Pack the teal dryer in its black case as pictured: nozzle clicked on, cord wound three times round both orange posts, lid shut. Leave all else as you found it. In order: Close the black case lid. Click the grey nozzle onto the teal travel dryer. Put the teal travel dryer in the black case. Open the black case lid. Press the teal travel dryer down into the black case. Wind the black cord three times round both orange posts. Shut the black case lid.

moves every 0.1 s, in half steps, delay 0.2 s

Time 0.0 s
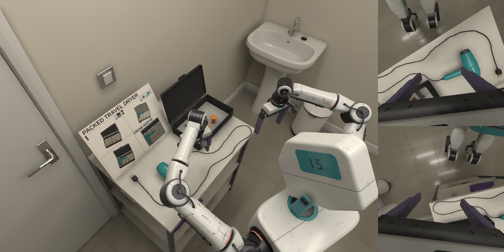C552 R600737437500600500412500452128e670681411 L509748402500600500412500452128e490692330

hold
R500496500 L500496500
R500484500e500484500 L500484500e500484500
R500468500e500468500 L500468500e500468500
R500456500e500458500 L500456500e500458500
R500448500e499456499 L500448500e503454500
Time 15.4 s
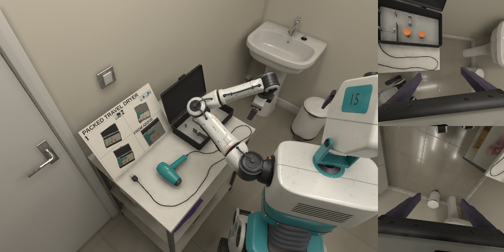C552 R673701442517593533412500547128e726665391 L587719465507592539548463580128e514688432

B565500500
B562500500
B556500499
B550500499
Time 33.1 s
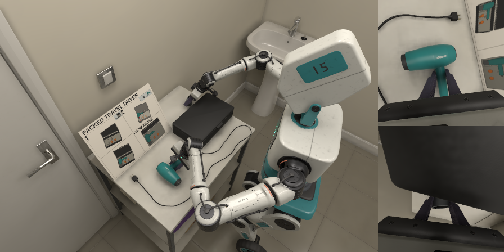C552 R501775516460589523451500413046e599694516 L484774403465592516436464568029e518710318

R499502501500500500490
R499502501500500500490
hold
hold
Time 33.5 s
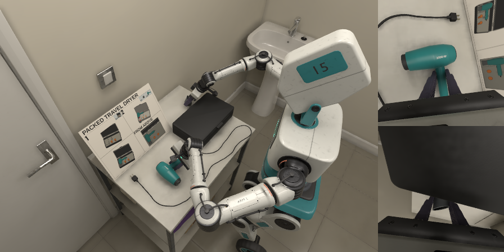C552 R501775516459588523451500413046e599694516 L484774403465592516437463568029e518710318

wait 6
R499504501
hold
hold
R500492500e499488499 L499500499
R503478497 L499492499
R504456493 L499474499e499484499
R510440493 L500454500500498500500e496474502
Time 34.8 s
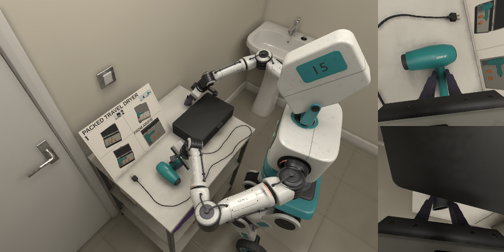C552 R502773516459588523451500413046e600692516 L484774403465592516436464568029e518710318

R511428491 L502452504501494496500
R512428487500498503500 L500460508504490493500
R515432475503494508500 L499470513505484489500
R519436468506490517500e542470517 L499476516508478486500
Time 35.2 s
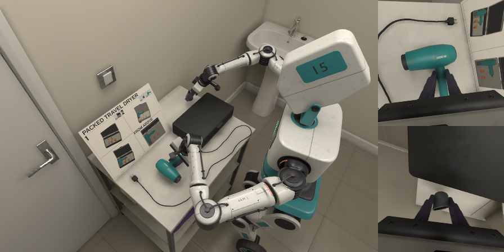C552 R504757513457588523452500412046e604686518 L483765404468593517431465563029e517706318

R523442461508486524500 L499480518508476483500
R527446454508484527500 L499482518508476483500
R528446450509482528500 L499482521509478484500
R527444445509482528500 L498482520509478484500
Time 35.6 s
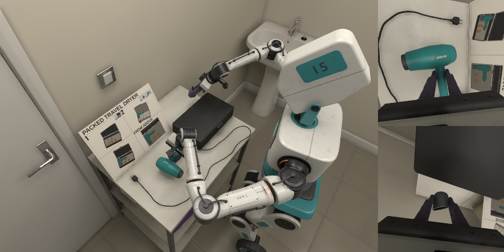C552 R510744504440577523462498407046e615681522 L483761408478596518416472547029e516705323

R526446443508482529500 L499480518508476483500
R525450441509482528500 L499480518508476483500
R522462433509484525500e519506506 L498482520508476483500
R516472419508486524500e494504500 L498482520509476481500
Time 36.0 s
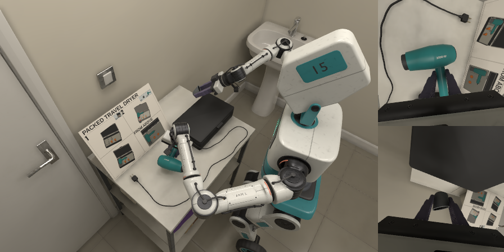C552 R515732491422560519476498403046e625682526 L483757413488597522406481530029e515704327

R510484405506486522500e467502491 L499482518509476481500
R507492396506488520500 L499480518509478481500
R505496392506488517500 L498480520508478483500
R505494392506488517500 L498482520508476483500
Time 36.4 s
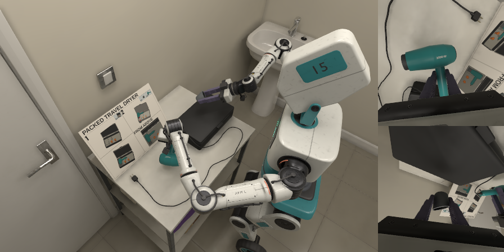C552 R517729473413548514484500401046e619683524 L483754416497596527401493514029e514704330

R505494392506488520500e409512456 L499482521509476481500
R505496392506488520500 L498480520509476481500
R505496392505488518500 L498480520508478483500
R505494392505488518500e408522425 L499482518507480484500
